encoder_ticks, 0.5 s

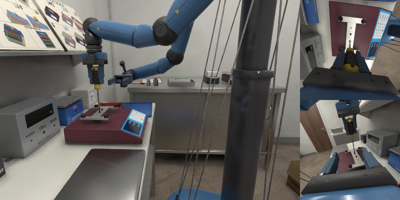R joints 39 8 67 83 -103 74, 473 -252 211, 41 91 -6, 91 -41 0, 70. L joints -34 38 64 0 -103 105, 557 -100 243, 0 0 -100, -95 32 0, 32. Torso joints 831. Base. Camera 463 740 363, -16 -96 -25, -99 17 -1
2486,2140,2810,2993,875,2886,70,1666,2484,2779,2049,879,3239,32,831,0,0,2048

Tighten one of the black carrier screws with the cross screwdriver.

2485,2142,2808,2993,876,2885,70,1667,2482,2770,2049,892,2760,0,831,0,0,2048
